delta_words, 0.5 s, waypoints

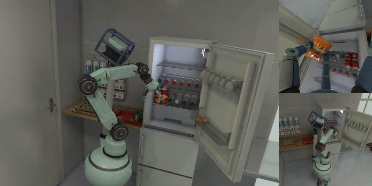R 164 458 1341, 53 81 25, -38 -3 92, 97, tips 0 -47 150, 97 56 127, -8 7 147. Base. Camera 925, 2 31 95, 100 -7 0

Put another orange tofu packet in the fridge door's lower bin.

R left 1 near 1 tipaway 0 close 3t500502500i500500499m501497499 B498500471
